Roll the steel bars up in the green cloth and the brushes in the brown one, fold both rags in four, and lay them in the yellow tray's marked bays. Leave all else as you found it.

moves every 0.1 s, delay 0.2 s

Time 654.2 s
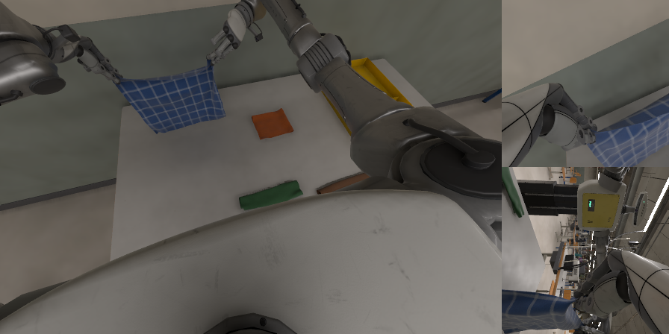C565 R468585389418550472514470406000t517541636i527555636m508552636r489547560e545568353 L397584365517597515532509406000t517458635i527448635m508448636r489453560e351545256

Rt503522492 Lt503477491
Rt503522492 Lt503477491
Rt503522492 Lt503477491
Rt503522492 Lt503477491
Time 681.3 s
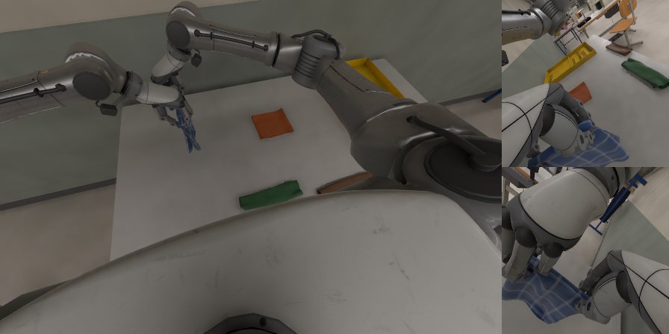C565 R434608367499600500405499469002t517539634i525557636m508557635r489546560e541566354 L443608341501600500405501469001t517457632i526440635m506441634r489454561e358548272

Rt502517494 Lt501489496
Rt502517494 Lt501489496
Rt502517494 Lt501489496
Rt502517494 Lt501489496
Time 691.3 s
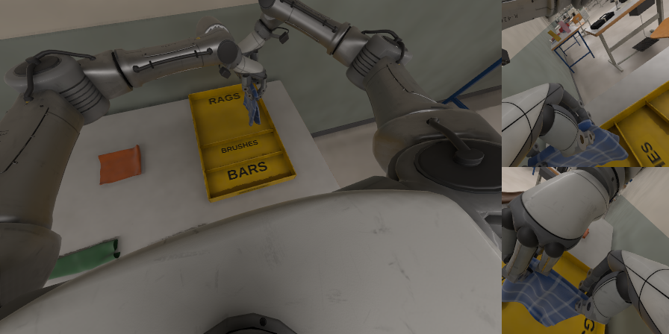C565 R498614406498600499404498471002t517539634i525557636m507557636r489546560e579566350 L506614379501600499404501471001t517457632i525440635m506441634r489454561e416556316

R525513507t502517494 L526513506t501489496
R520517505t502517494e501503499 L521517504t501489496
R513520503t502517494 L515519502t501489496
R507518501t502517494 L508518500t501489496
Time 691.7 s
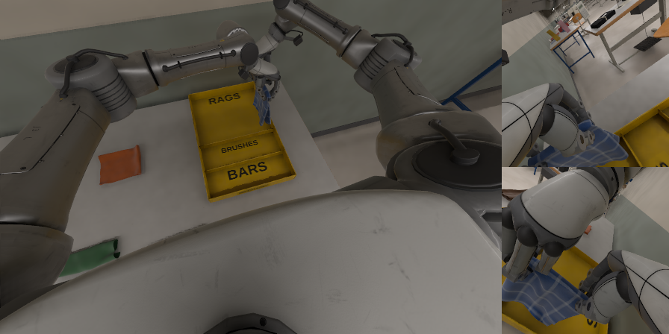C565 R509619409498600499404497471002t517539634i525557636m507557636r489546560e583567348 L517619382501600500404501471001t517457632i525440635m506441634r489454561e428559318

R502514499t502517494 L503514499t501489496
R499508499t502517494 L500508498t501489496
Rt502517494 L499503497t501489496
Rt502517494 Lt501489496
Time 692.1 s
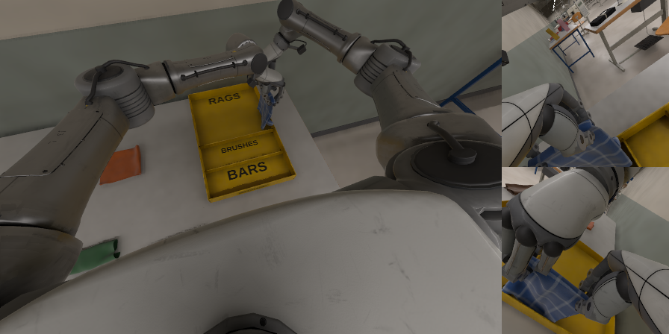C565 R512626410498600499404498471002t517539634i525557636m507557636r489546560e583570348 L520626383501600500404501471001t517457632i525440635m506441634r489454561e432563317

Rt502517494 Lt501489496
Rt502517494 Lt501489496
Rt502517494 Lt501489496
Rt502517494 Lt501489496
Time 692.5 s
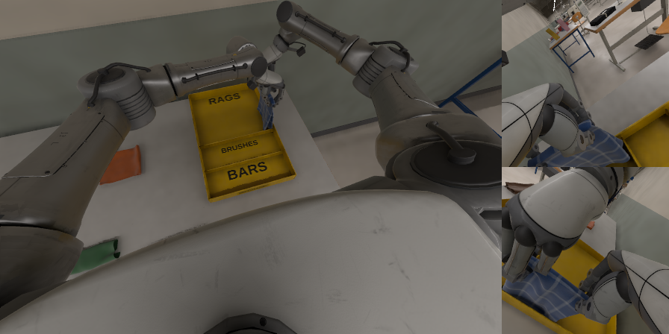C565 R512627410498600499404498471002t517539634i525557636m507557636r489546560e583570348 L520627383501600500404501471001t517457632i525440635m506441634r489454561e432563317

Rt502517494 Lt501489496
Rt502517494 Lt501489496
Rt502517494 Lt501489496
Rt502517494 Lt501489496
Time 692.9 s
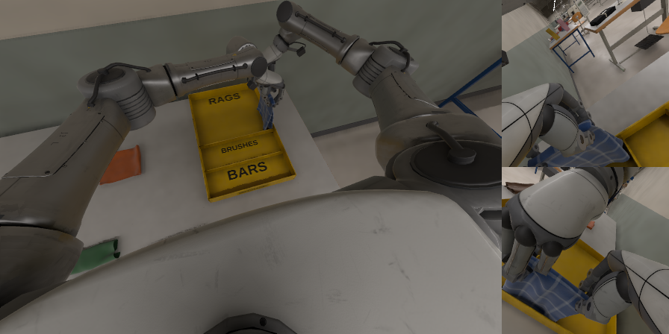C565 R512627410498600499404498471002t517539634i525557636m507557636r489546560e583570348 L520627383501600500404501471001t517457632i525440635m506441634r489454561e432563317

Rt502517494 Lt501489496
Rt502517494 Lt501489496
Rt502517494 Lt501489496
Rt502517494 Lt501489496
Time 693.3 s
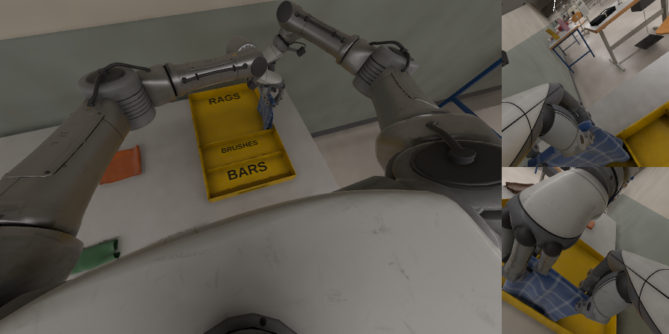C565 R512627410498600499404498471002t517539634i525557636m507557636r489546560e583570348 L520627383501600500404501471001t517457632i525440635m506441634r489454561e432563317

Rt502517494 Lt501489496
Rt502517494 Lt501489496
R499500498t502517494 L499500497t501489496
R497503498t502517494 L498503497t501489496
R494505497501500499500t502517494 L495505496t501489496
R491507496t502517494 L491507496t501489496
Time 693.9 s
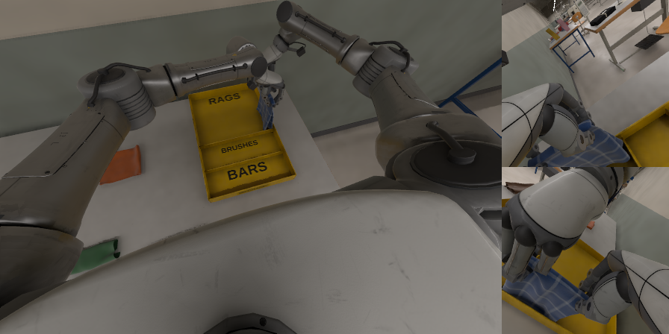C565 R512627410498600499404498471002t517539634i525557636m507557636r489546560e583570348 L520627383501600500404501471001t517457632i525440635m506441634r489454561e432564317

R487507495501500498500t502517494 L487507494500500499500t501488496
R484506494501500497500t502517494 L484506493501500498500t501489496
R482504494501500496500t502517494 L483504493501500498500t501488496
R482503494501500496500t502517494 L482504493501500498500t501488496
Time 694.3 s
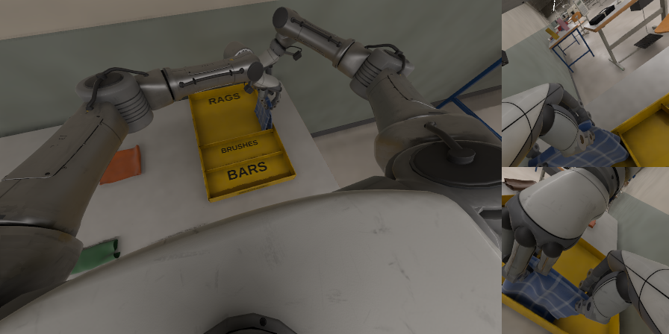C565 R508630409500600500404500471002t517539634i525557636m507557636r489546560e580572348 L516630382502600500404502471001t517457632i525440635m506441634r489454561e426566316

R482503493502500497500t502517494 L482504493500500498500t501488496e483505495
R482504493502500497500t502517494 L483504493500500497500t501488496m500507497e483505495
R483505494502500496500t502517494 L483505493501500497500t501488496e483507494
R483507494501500496500t502517494 L483508493501500497500t501488496i498507498
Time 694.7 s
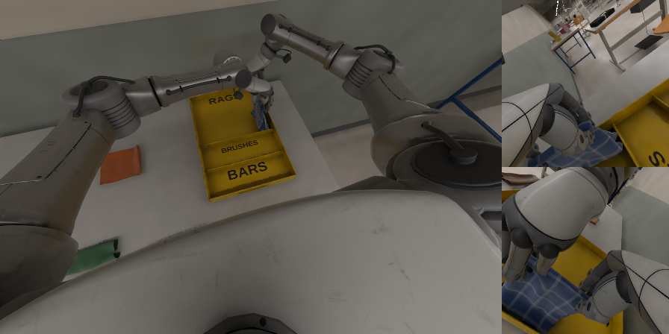C565 R501632407505600502404506471002t517539634i525557636m507557636r489546560e576573349 L509632380505600502404505471001t517457633i526440635m506440635r489454561e418568314

R484508494501500496500t502517494 L485509493501500496500t501488496
R486509495502500496500t502517494 L486509494501500496500t501488496
R488507495502500496500t502517494 L489507495501500497500t501488495i499508497
R492505496t502517494 L491505496501500498500t501487495m500508496
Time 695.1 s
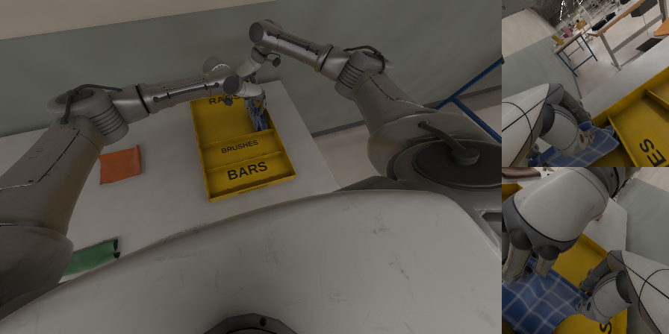C565 R495636405511599503405512471002t517539634i525557636m507557636r489546560e571574350 L503636378510599503405511471001t517457633i525440635m506440635r489454561e411573310

R495502497501500499500t502517494 L495502496t501487495
Rt502517494 L498500497500500499500t501487495
Rt502517494 Lt501487495
Rt502517494 Lt501487495
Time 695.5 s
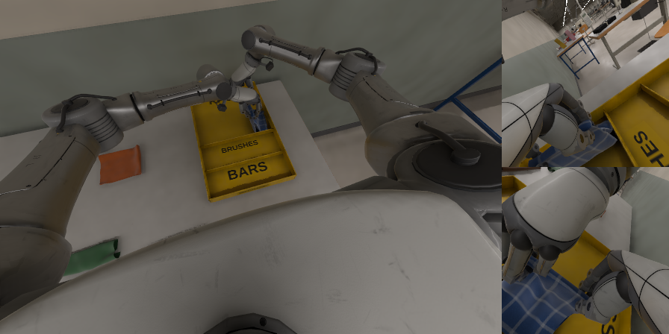C565 R492638404515599504405515472002t517539634i525557636m507557636r489546560e569575350 L500638377513599504405514472000t517457633i525440635m507440635r489454561e408575309

Rt502517494 Lt501487495
R498500499500500499500t502517494 L499500498t501487495
R497502498t502517494 L497502497500500499500t501487495
R494504497501500497500t502517494 L494505497501500498500t501487495
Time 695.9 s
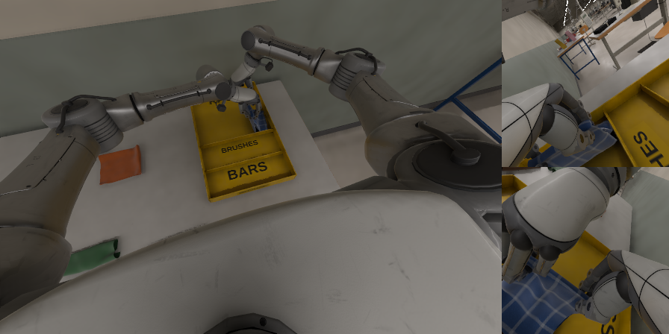C565 R492638404515599504405516472002t517539634i525557636m507557636r489546560e568575350 L500638377513599504405514471000t517457633i525440635m507441635r489454561e408575309

R491507497502500496500t502517494 L491508496501500497500t501487495
R488509496502499495500t502517494 L488509495501500496500t501487495
R487510496502500495500t502517494 L487511495501500496500t501487495
R487511496502500495500t502517494 L487512495502500496500t501487495
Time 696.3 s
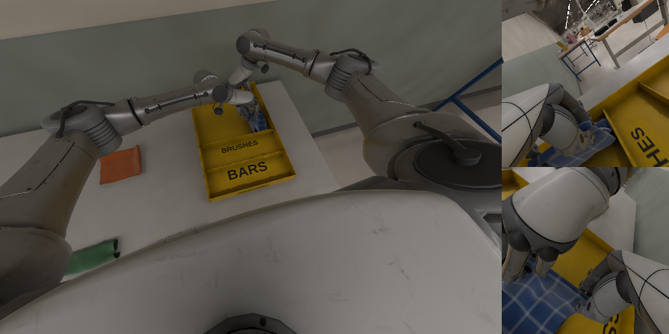C565 R489642403520598506406521472002t517539634i525557636m507556636r489546560e564576351 L497642376517598505406518472000t517457633i525440635m507441635r489454561e405578306

R487512496502500495500t502517494 L487512495502500495500t501487495
R488512496502500495500t502517494 L487512495502500495500t501487495
R487511495502500495500t502517494 L488512495501500495500t501487495
R487511496502500495500t502517494 L488512495501500496500t501487495
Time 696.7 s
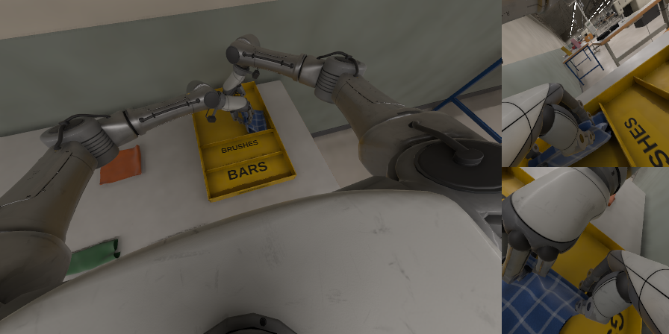C565 R484647402527596508408528472002t517539634i525557636m507556635r489546560e557577351 L492647375524597507407525472000t517457633i525440635m507441635r489454561e401584301

R487511496502500495500t502517494 L487512495501500496500t501487495
R487512496502500495500t502518494e474500499 L487512496501500496500t501487495
R488511496502500495500t502518494 L488512495501500496500t501487496
R488510496502500495500t502518494 L488511495502500496500t501487496
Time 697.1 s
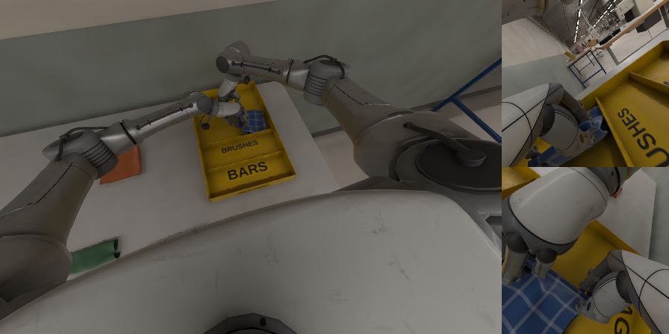C565 R479652401534594510410535473002t517539634i525557635m507556635r489546560e549578350 L487652374530595509409531473000t517457633i525440635m507440635r489454561e399590297

R488509495502499496500t502518494 L489510495502500496500t501487495
R491507496502499497500t502518494 L491508495501500497500t501487495
R494505497501500498500t502518494 L494505496500500498500t501487495e500505497
R497503498t502518494 L496503497t501487495
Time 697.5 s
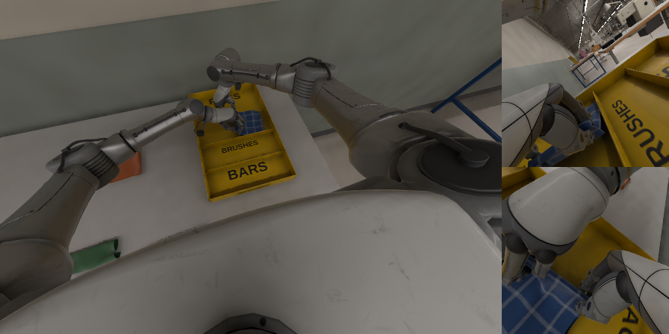C565 R475657400540591512413541473002t517538634i525557635m507556635r489546560e541579349 L483657373535593511411536473000t517457633i525440635m507440635r489454561e397596292

Rt502518494 Lt501487495
Rt502518494 Lt501487495
Rt502518494 Lt501487495
Rt502518494 Lt501487495
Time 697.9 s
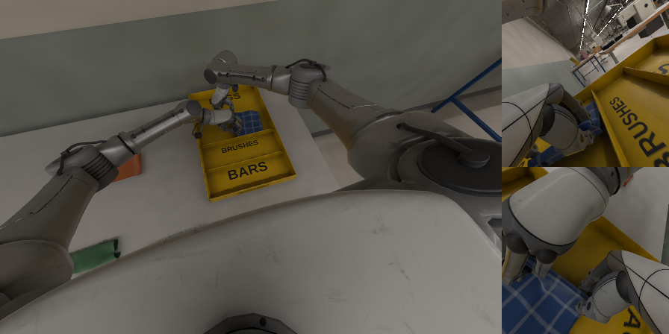C565 R474658400540591512413542474002t517538634i525557635m507556635r489546560e540580349 L482658373536593510411537473000t517457633i525440635m507440635r489454561e396596292

Rt502518494 Lt501487495
R499499499t501512495i499496498m500497497r500500502 L500498498t500493497i499503499m499503498r500500501
R498498498t499497499i501510501m500512500r500499506 L498498498t498508500i500490500m500490500r500502505
R497498498t497484500i501524501m500523500r500500508 L497498497t496521501i500480500m500480500r500500507
R497498498t497480500i500520500m500523500r500498509 L496498497t496523502i500479501m500479501r500502509
R497499497i499516499m500516500r500498506 L496498498t497517501
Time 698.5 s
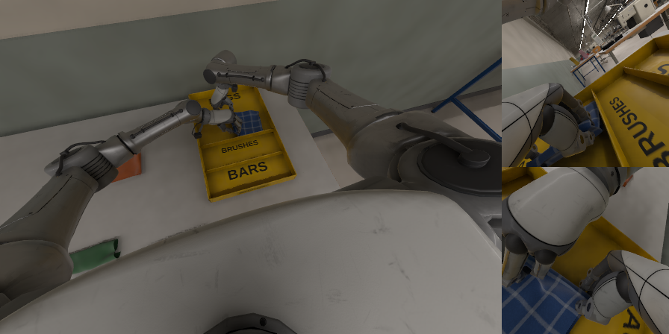C565 R473657400540591512413542474014t516536634i526566636m507567635r489545565e539579349 L481658372536593510411537473015t516464633i525432635m507432635r489455565e396596291

R497498497t499493500m500506500 L497498498t499507500i500495500
R496498497 L497498498m500499500
R496498497i500501500 L497498498
R497498497 L497498498
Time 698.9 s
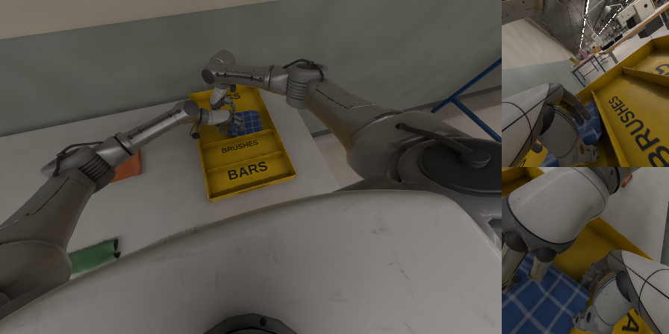C565 R471657399540591512413542474046t514520634i525582635m507582635r489543571e537579349 L480657372536593510411537473045t514480634i525419635m507418635r489456571e395595291

R497498497 L497499498
R497498497 L496499498
R497498498 L496499498
R497498498 L496498498
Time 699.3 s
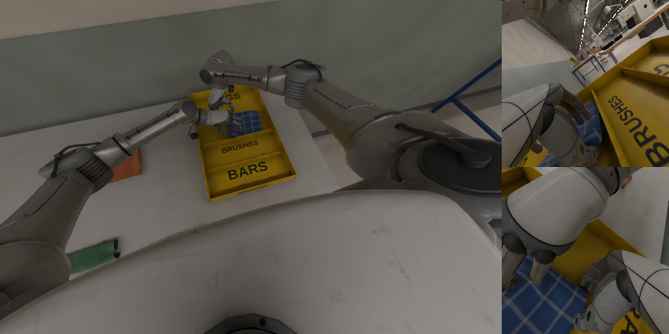C565 R470657398540591512413542474046t513520634i525582635m507582635r489543571e536579348 L478657371536593510411537473046t513480634i525418635m507418635r489456571e394595290

R497499497 L497498497
R497499497 L497499497
R497498497 L497499498
hold
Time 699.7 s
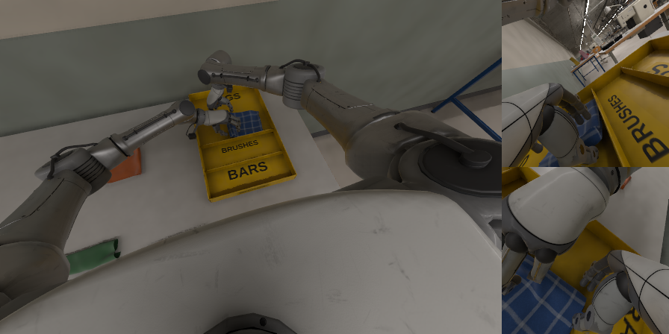C565 R468657398540591512413542474046t513520634i525582635m507582635r489543571e535579348 L477657371536593510411537473046t513480634i525418635m507418635r489456571e392595289

hold
hold
R499497498500500501500 L499497498
R496494497500500502500 L496494497500500501500
R493490496499500503500 L492490496500500503500
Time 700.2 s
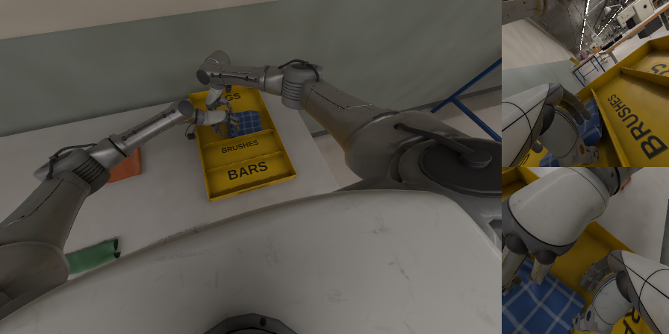C565 R468657398540591512413542474046t513520634i525582635m507582635r489543571e535579348 L476657371536593510411537473046t513480634i525418635m507418635r489456571e392595289

R491487496499500505500 L490487495499500504500
R490484495499500506500 L489484496499500504500
R490483495498500506500 L489483496499500505500e490481505
R490482496498500506500 L490482495498500505500
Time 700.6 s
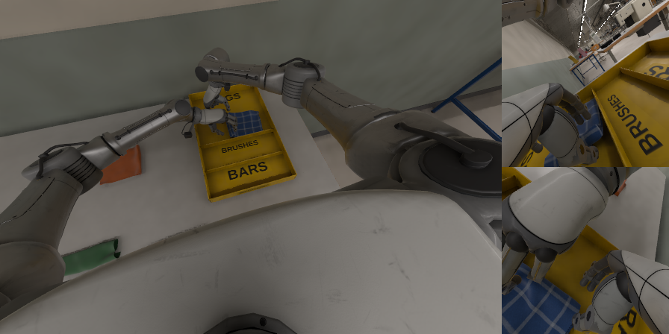C565 R464653397535593511411537473046t513520634i525582635m507582635r489543571e536578349 L472653370532594510410533473046t513480634i525418635m507418635r489456571e387590289

R490482496498500507500 L489482496498500505500
R490482495498500507500 L490482496498500505500
R491482495498500506500 L490482495498500506500
R491483495498500506500 L490482496499500505500
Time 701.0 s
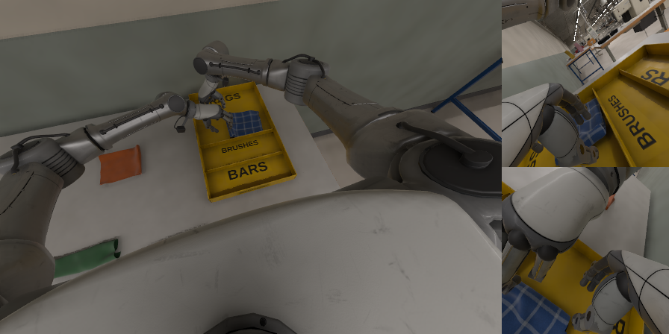C565 R459646395526596508408528472046t513520634i525582635m507582635r489543571e538577350 L467646368525597508408526472046t513480634i525418635m507418635r489456571e382582290

R492485496498500506500 L491485496499500505500
R494488497498500504500 L494488497499500504500
R496492498499500503500 L497492497
R498496498 L499496498499500501500
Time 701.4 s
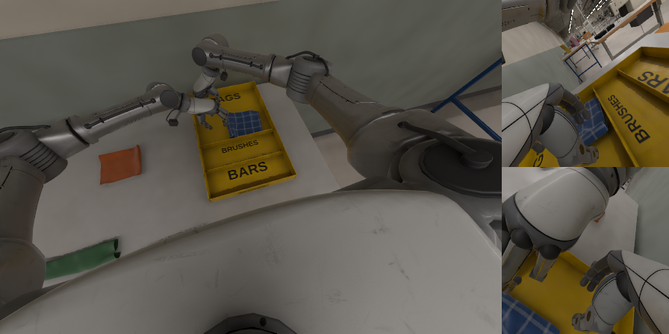C565 R455640394518598506406519472046t513520634i525582635m507582635r489543571e539576350 L463640367518598506406519471046t513480634i525418635m507418635r489456571e379576290

L499498499
hold
hold
R496498493500500501500t500502500i500499500m500499500 L496498493500500501500t500498500i500501500m500502500
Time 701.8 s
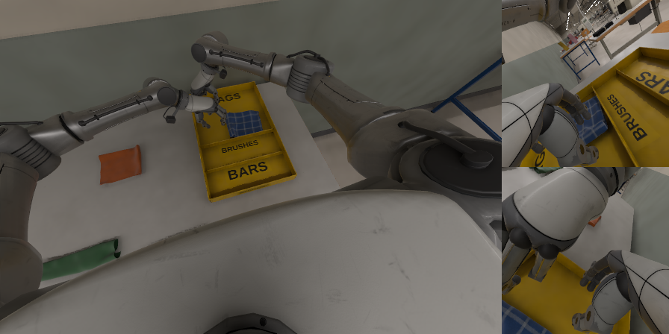C565 R454638394517598505406517471046t513520634i525582635m507582635r489543571e539576350 L462638366516599505406517471046t513480634i525418635m507418635r489456571e379575290

R490497486499500502500t500503500 L490498487500500502500t500496500
R483496478499500504500t501509499i500496500m500497500r500500498e496502499 L483497478499500504500t501491499i500504500m500504499r500500498e484490488
R477496471499499505500t500501500i501500500m500500501r500500501 L477496472498500505500t500499500i501500500m500501500r500500501e479487483
R473496467498499506500i500499500m500499500r500500501 L473496467498499505500i500501500r500500501e477486480
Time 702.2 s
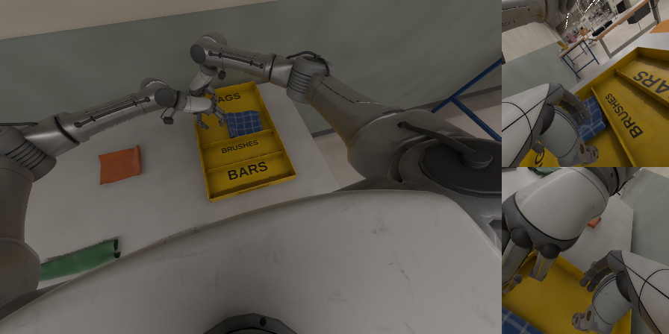C565 R451638390515599504405515471043t514522634i525581635m507581635r489543571e539577350 L459638363514599505405515471042t514478634i525419635m507420635r489456571e374573286

R471496465498499506500r500500501 L471496465498499505500r500500501
R470496464498499506500 L471496465498500506500
R471497464498499506500 L471497465498500506500t500501500
R472498464498499505500 L471499464498499505500
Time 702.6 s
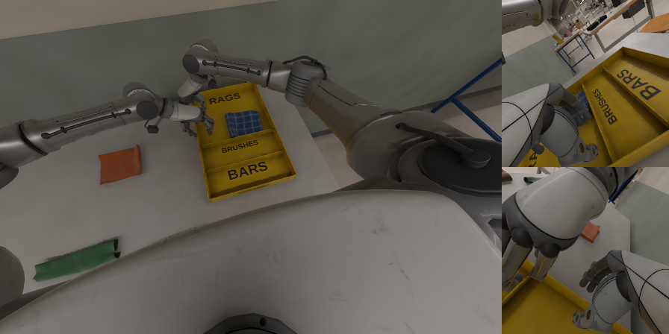C565 R439636377507600502405507470041t514522634i525580635m507580635r489543572e537580348 L447636350507600503405507470040t514477634i525421635m507421635r489456572e364566276

R472500464499500504500 L472501464498499504500
R472502462499500504500 L473502463498500503500
R473504462 L474504462498500502500
R474505462499499502500 L474505463499500502500
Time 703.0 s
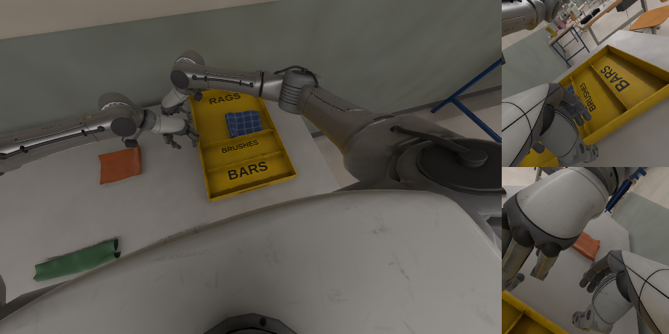C564 R426636362501600500405501469041t514522634i525580635m507580635r489543571e531585345 L434636335500600501405500469041t514478634i525421635m507421635r489456571e355562262

R474505462 L474506463499500502500
R475505462500499502500 L474506463e488485467
R475505462 L475506463499499501500
R474505462500500502500 L475505462
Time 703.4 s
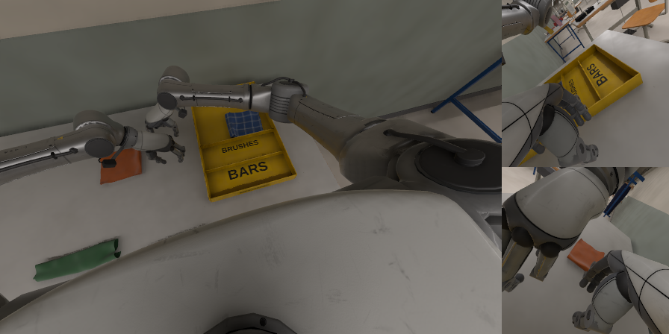C564 R414639346498600499405498468041t514522634i525580635m507580635r489543571e523589341 L423639320498600500405498469041t514478634i525421635m507421635r489456571e349557247

R474505462500500502500e476505486 L475505463499500502500
R475505463 L476505464
R477504467500500502500 L478505467
R483503474 L483504474499499501500
